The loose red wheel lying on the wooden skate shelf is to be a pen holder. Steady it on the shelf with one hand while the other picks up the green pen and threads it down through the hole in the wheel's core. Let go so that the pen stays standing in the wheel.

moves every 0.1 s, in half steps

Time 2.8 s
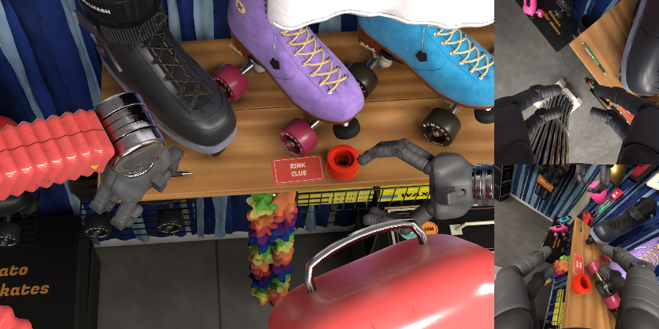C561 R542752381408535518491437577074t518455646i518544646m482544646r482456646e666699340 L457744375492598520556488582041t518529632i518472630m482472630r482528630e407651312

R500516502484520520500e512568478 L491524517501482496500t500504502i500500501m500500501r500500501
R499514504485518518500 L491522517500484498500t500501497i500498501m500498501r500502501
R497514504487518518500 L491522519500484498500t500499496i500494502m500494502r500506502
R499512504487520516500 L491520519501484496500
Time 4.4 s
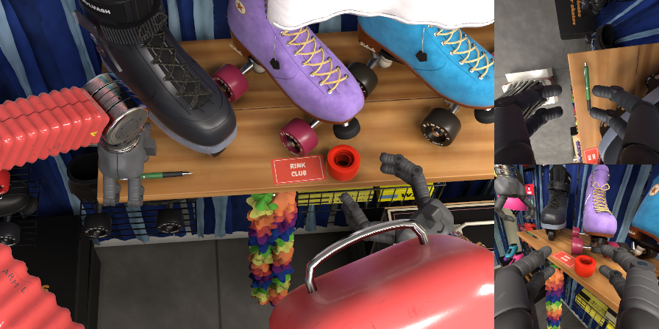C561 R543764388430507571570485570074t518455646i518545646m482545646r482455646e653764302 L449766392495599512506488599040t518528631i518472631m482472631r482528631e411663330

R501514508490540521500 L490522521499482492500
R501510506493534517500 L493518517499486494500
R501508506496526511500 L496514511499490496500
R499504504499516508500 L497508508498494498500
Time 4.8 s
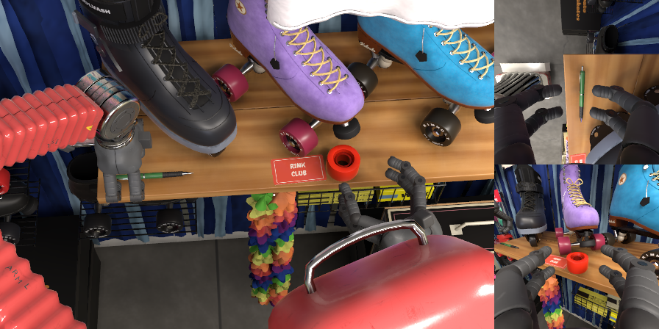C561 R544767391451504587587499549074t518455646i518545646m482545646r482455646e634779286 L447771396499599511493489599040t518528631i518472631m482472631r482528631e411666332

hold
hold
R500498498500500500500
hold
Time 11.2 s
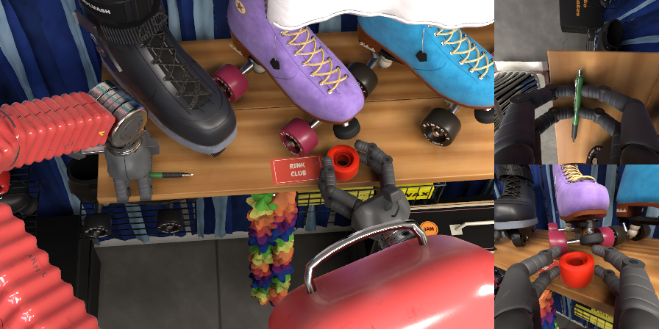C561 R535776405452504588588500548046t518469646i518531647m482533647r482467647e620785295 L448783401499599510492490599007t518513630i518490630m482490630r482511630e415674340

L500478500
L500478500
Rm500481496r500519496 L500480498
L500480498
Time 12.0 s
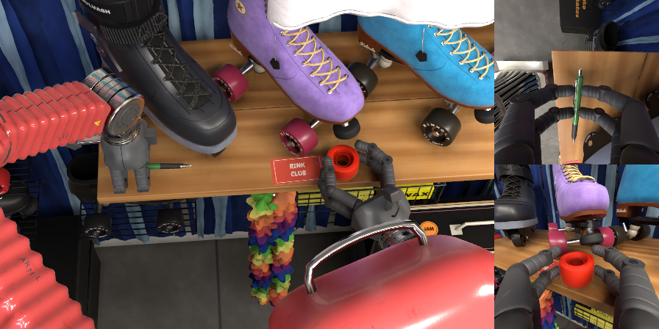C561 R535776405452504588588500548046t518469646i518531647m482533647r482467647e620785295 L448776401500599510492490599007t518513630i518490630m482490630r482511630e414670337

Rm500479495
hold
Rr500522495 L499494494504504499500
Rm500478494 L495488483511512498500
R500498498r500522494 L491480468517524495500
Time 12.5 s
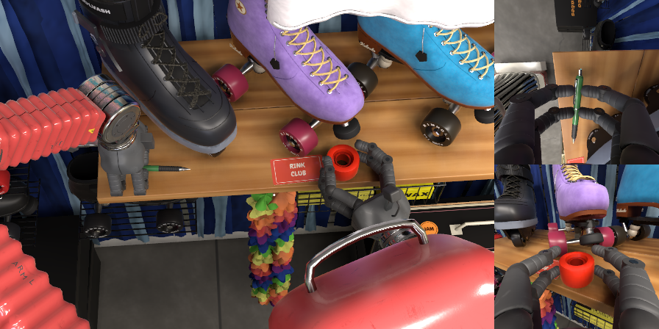C561 R535776406452504588588500548046t518469646i518531647m482533647r482467647e620785295 L448775399501599515498485599007t518513630i518490630m482490630r482511630e412669335

Rm500477494r500523494 L490474455524534492500e435502421
L490470452530540491500e424514401
L492470454532540490500
Rm500476494 L496470455537540488500
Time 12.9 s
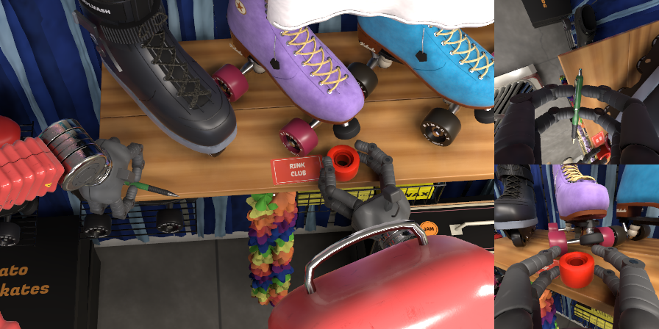C561 R535776405452504588588500548046t518469646i518531647m482533647r482467647e620784295 L446769390516592535524462589007t518513630i518490630m482490630r482511630e397671315

Rr500524493 L500470457539540489500
L505472462539536489500
L508474469539532489500
Rm500475493r500525493 L513478474541530489500
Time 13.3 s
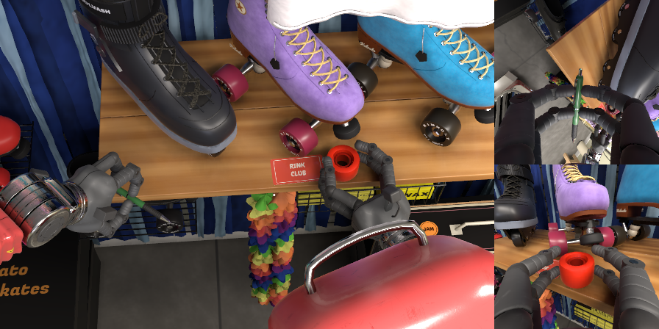C561 R535776405452504588588500548046t518469646i518531647m482533647r482467647e620784295 L448762383535576554541435564007t518513630i518490630m482490630r482511630e385689288

L520480479541528489500
Rm500474493 L521480483541526489500e506624412
L525480486545524490500e517598428
L530482489546524490500e518572444
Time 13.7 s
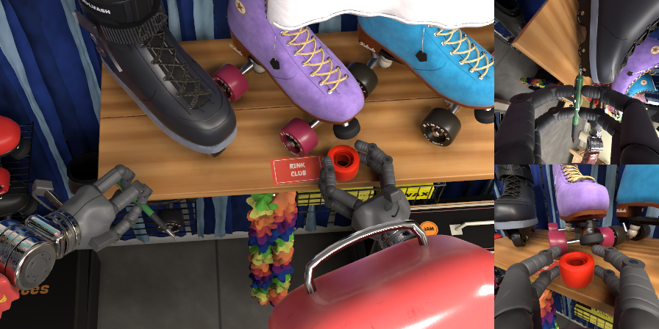C561 R535776405452504588588500548046t518469646i518531647m482533647r482467647e620784295 L454758379552552567544416531007t518513630i518490630m482490630r482511630e386716268

Rm500473493r500526492 L538482493548520490500e519560463
L543482500550518493500e530590467
L552482503552516495500e551626475
Rm500472492r500527492 L561482509554514495500
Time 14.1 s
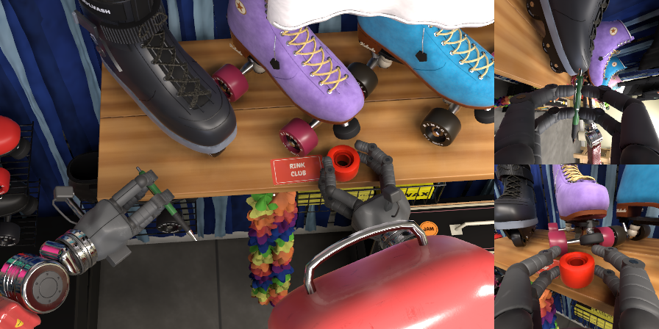C561 R535776405452504588588500548046t518469646i518531647m482533647r482468647e620785295 L464753380563522574541409492007t518513630i518490630m482490630r482511630e393735261

L569482514555512500500
L576482520556508504500
Rm500471492 L583482523555506510500
L589480526554504514500
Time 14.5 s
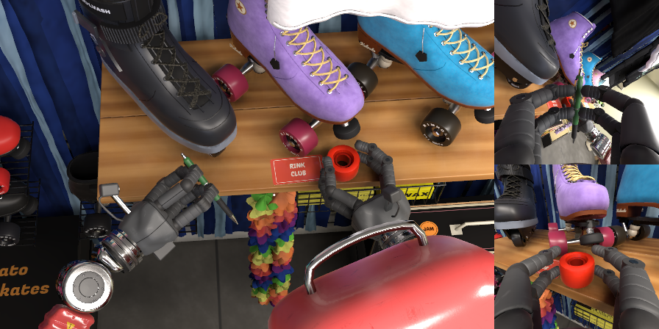C561 R535776405452504588588500548046t518469646i518531647m482533647r482467647e620785295 L482749385568494573543423454007t518513630i518490630m482490630r482511630e414765264

Rr500528491 L592478529551502519500
Rm500470491 L594478531551500523500
L592478533546498528500
L594476531540498536500
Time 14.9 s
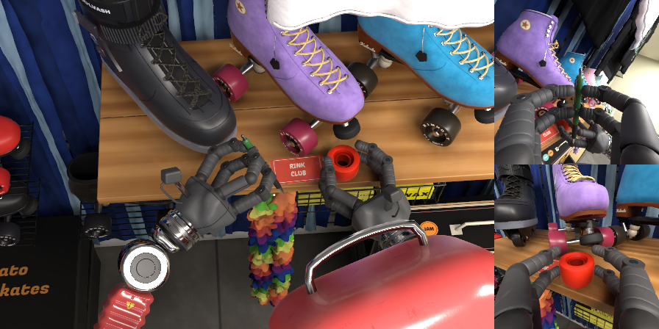C561 R535776405452504588588500548046t518469646i518531647m482533647r482467647e620785295 L500745391570481569553449433007t518513630i518490630m482490630r482511630e432779276

Rr500529491 L594474531537498541500e530512581
Rm500469491 L590476530533500542500e543512579
L584484531526500539500
Rm500469490 L578494532518498534500
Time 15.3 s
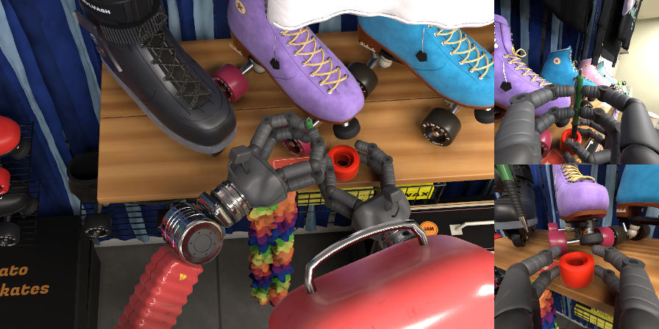C561 R535776405452504588588500548046t518469646i518531647m482533647r482467647e620785295 L522740399575487565564489424007t518513630i518490630m482490630r482511630e441782293

L561512533509498520500
Rm500468490r500530490 L545522530503500507500
L530524526
L521518518
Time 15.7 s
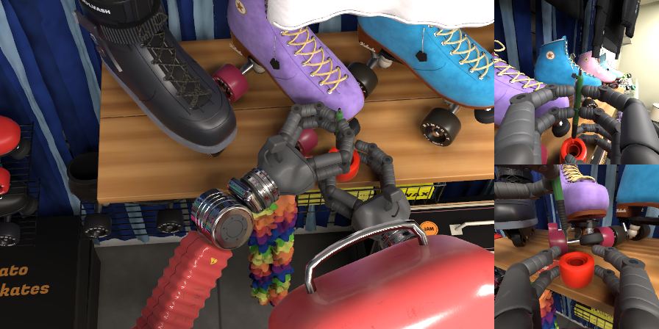C561 R535776405452504588588500548046t518469646i518531647m482533647r482467647e620785295 L532745405575490565565494424007t518513630i518490630m482490630r482511630e449782301

Rr500531490 L511508508500500502500
Rm500467489 L504502503
hold
hold
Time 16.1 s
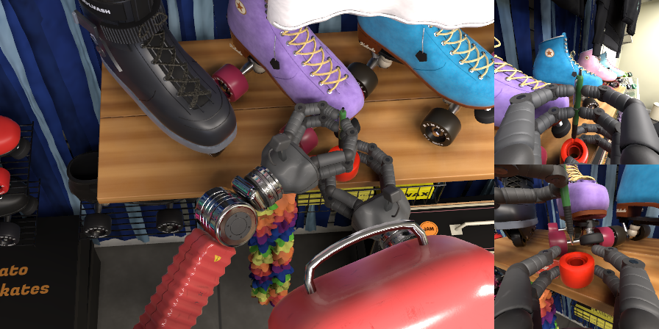C561 R535776405452504588588500548046t518469646i518531647m482533647r482467647e620785295 L533746406575491565565495424007t518513630i518490630m482490630r482511630e450782302

Rm500466489 L500512498
Rr500532489 L502526498
L502532500
Rm500466488 L502532502
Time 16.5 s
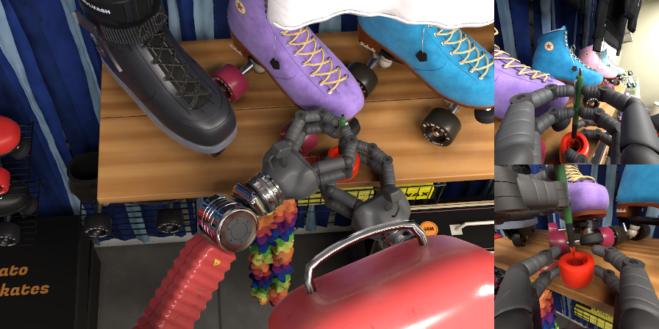C561 R535776405452504588588500548046t518469646i518531647m482533647r482467647e620785295 L533752406575491565565495424007t518513630i518490630m482490630r482511630e448782301

L502530502
Rm500465488r500533489 L502528500
L502526500
L502524500
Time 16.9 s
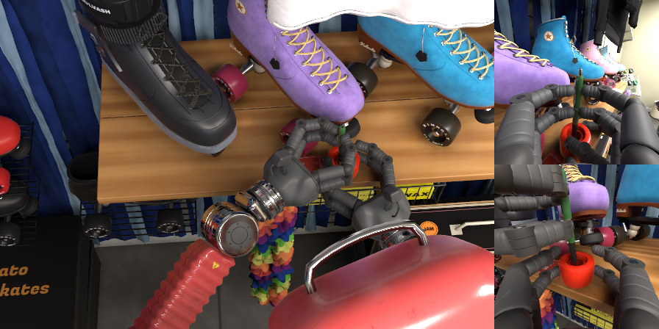C561 R535776405452504588588500548046t518469646i518531647m482533647r482467647e620785295 L534758406575491565565495424007t518513630i518490630m482490630r482511630e444781302

L500512500
Rm500464487r500534488 L500504500
L500498500
hold
Li500503499m500503498r500497499
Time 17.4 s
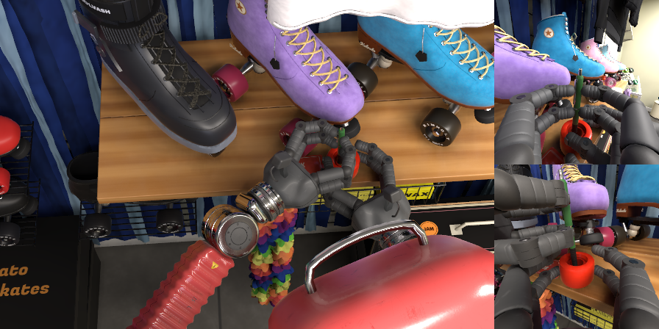C561 R535776405452504588588500548046t518469646i518531647m482533647r482467647e620785295 L534760407575491565565495424007t518513630i518490630m482490630r482511630e443780302

Lt500499500i500501500m500501500r500499500
Rm500463487r500535488 Lt500501500i500499500m500499500r500501500
Rm500463486
Lt500501500i500499500m500499500
Rr500535487 Lt500501500i500499500m500499500r500501500
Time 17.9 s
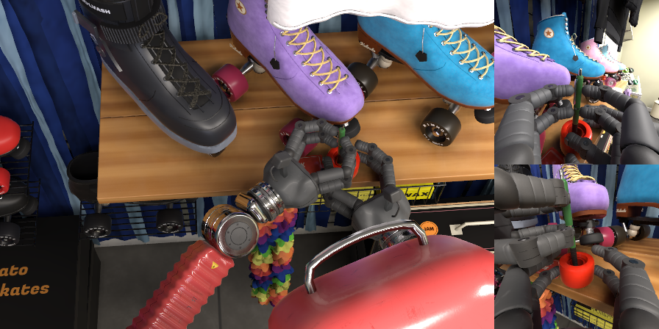C561 R535776405452504588588500548046t518469646i518531647m482533647r482467647e620785295 L534759407575491565565495424010t518514630i518488630m482489630r482512631e443780302

Lt500503500i500497500m500497500r500503500
Rm500462486r500536487 Lt500506500i500494500m500493500r500507500
Lt500504500i500494500
hold
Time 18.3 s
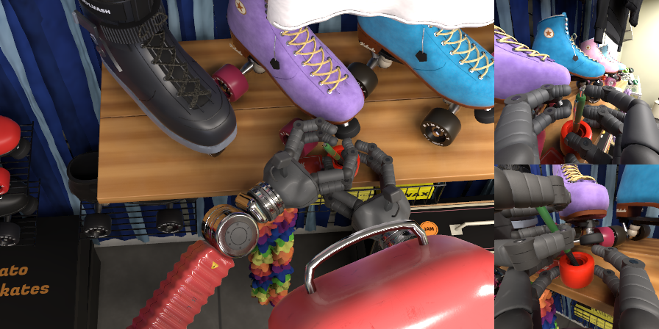C561 R535776405452504588588500548046t518469646i518531647m482532647r482467647e620785295 L534759407575491565565495424018t518518631i518485630m482485630r482516631e443780302

Rm500462485
hold
Rt500498500i500502500m500464486r500535487 L498494498
Rt500494500i500506500m500467488r500531489 L493482493
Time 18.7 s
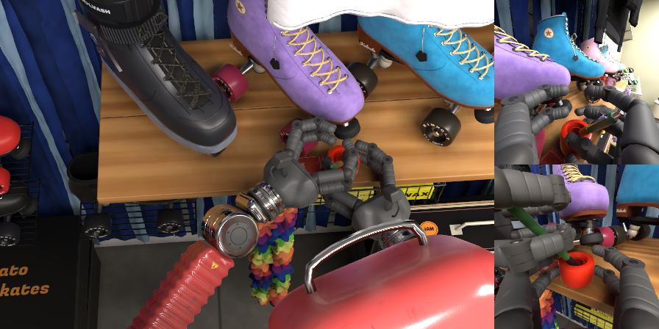C561 R535776405452504588588500548046t518469646i518531647m482532647r482467647e620785295 L533759407575491565565495424022t518519630i518482630m482482630r482519631e443780302

Rt500491500i500509500m500471490r500527490 L488468488
Rt500489500i500511500m500476492r500523492 L483460483
Rt500489500i500512500m500481494r500518495 L477456480t500501500i500498500m500498500r500501500
Rt500492500i500509500m500485495r500515496 L468458472t500505500i500495500m500495500r500505500
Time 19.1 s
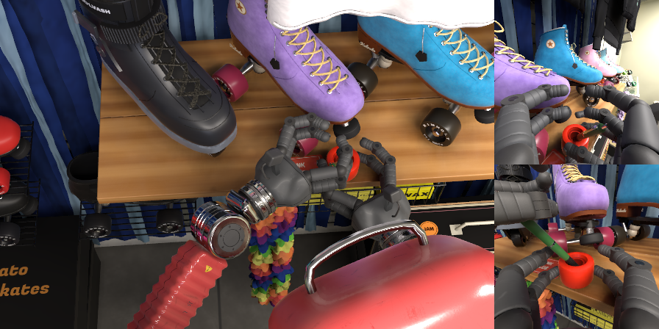C561 R535776405452504588588500548070t518457646i518542647m482532646r482466646e620785295 L530752403575491565565495424022t518519630i518481630m482481630r482519631e443781299

Rm500488497r500512497 L458462462t500508501i500491500m500492500r500508500
Rt500498500m500491498r500510498 L446468452t500510500i500490500m500490500r500510500
Rm500493499r500507499 L440476449
Ri500501500m500496499r500504499 L438478446
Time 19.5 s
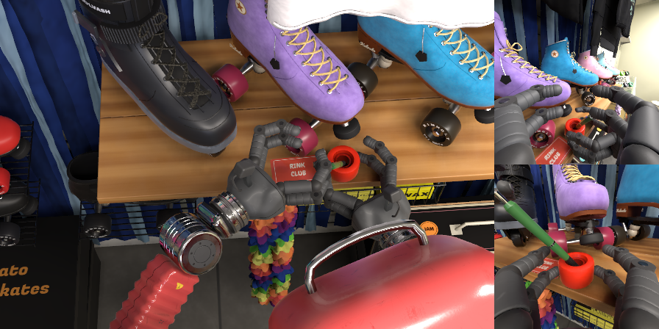C561 R535776405452504588588500548079t518452646i518547647m482533646r482466646e620785295 L518745394575491565565495424042t518529631i518472630m482472630r482528631e433779290

Rm500499500r500502500 L442480449r500502500e434468448
Rm500501500r500499500 L451482457e441468455
Rm500504500r500497500 L458484462e446466462
Rm500506501r500495501 L468488472e459470470
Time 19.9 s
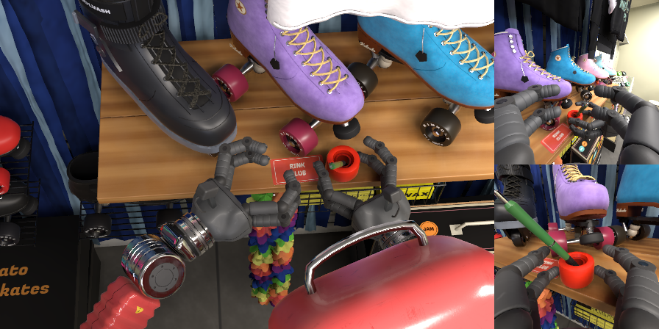C561 R535776405452504588588500548080t518452646i518548647m482535646r482464646e620785295 L507742384575491565565495424045t518531630i518470630m482470630r482530631e420772280

Rm500508501r500492501 L479490480e471478479
Rm500510501r500490501 L490494490e484488489
Rm500508500r500492500 Le494496497
L500498500
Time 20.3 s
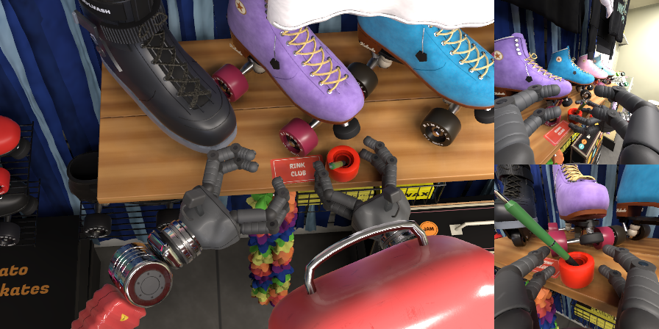C561 R535776405452504588588500548080t518452646i518548647m482545647r482455647e620785295 L504741381575491565565495424045t518531630i518470630m482470630r482530631e416768277

Rr500497500
R501498496
R509494483m500501500r500499500
R518492467
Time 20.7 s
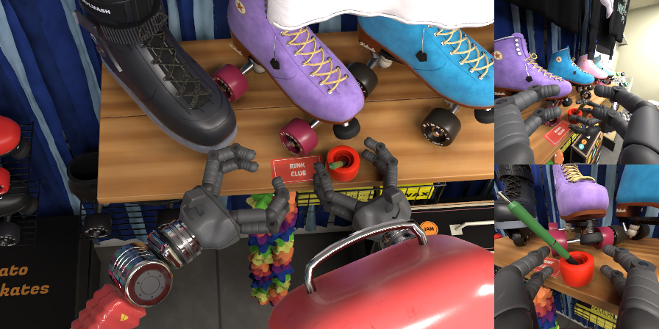C561 R535776405452504588588500548080t518452646i518548647m482547647r482452647e621784294 L504741381575491565565495424045t518530630i518470630m482470630r482530631e416768277

R528488448
R534486435e536486437
R537486431e539482432
R539486432e533480427
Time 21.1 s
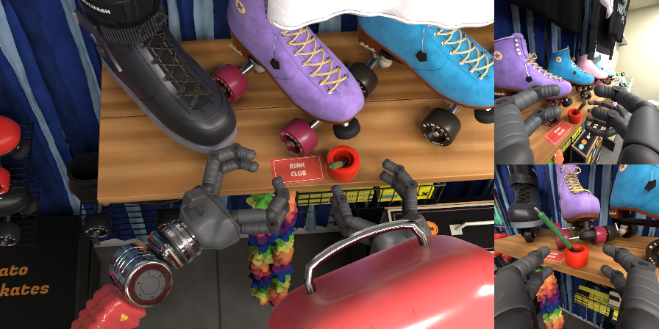C561 R543774391452504588588500548080t518452646i518548647m482548647r482452647e629781282 L504741381575491565565495424045t518530630i518470630m482470630r482530631e416768277

R534488437e527480430
R528488448e519480438
R519490463e510484453
R515494472
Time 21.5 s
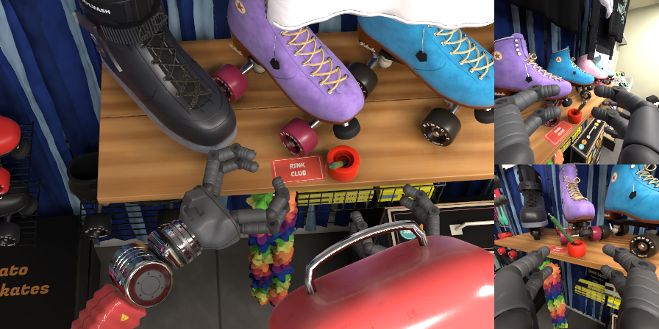C561 R549772380452504588588500548080t518452646i518548647m482548647r482452647e634777269 L504741381575491565565495424045t518530630i518470630m482470630r482530631e416769277

hold
R503498496
hold
hold
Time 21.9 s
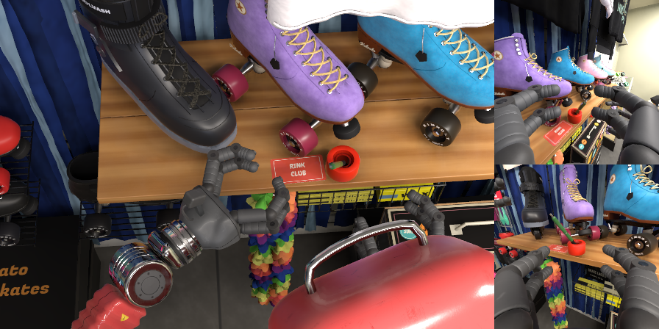C561 R550771378452504588588500548080t518452646i518548647m482548647r482452647e634776266 L504741381575491565565495424045t518530630i518470630m482470630r482530631e416769277

hold
hold
hold
hold
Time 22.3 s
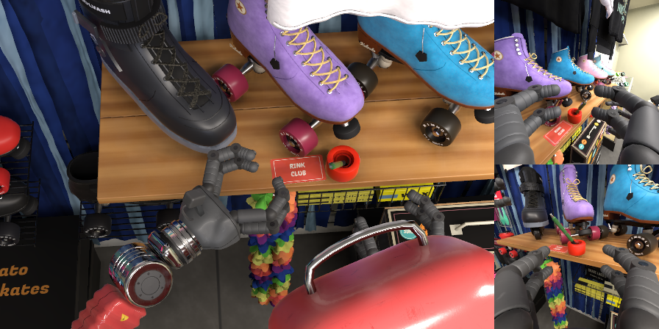C561 R550771378452504588588500548080t518452646i518548647m482548647r482452647e634776266 L504741381575491565565495424045t518530630i518470630m482470630r482530631e416769277

hold
hold
hold
hold
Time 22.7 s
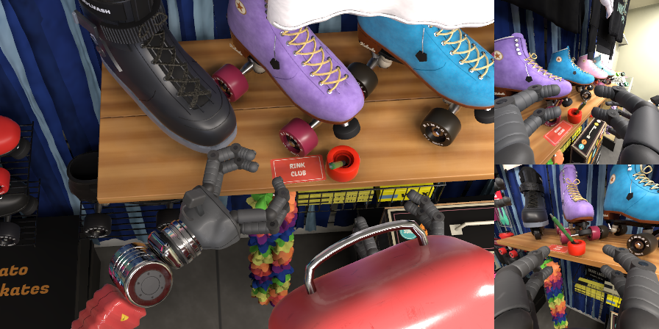C561 R550771378452504588588500548080t518452646i518548647m482548647r482452647e634776266 L504741381575491565565495424045t518530630i518470630m482470630r482530631e416769277

done
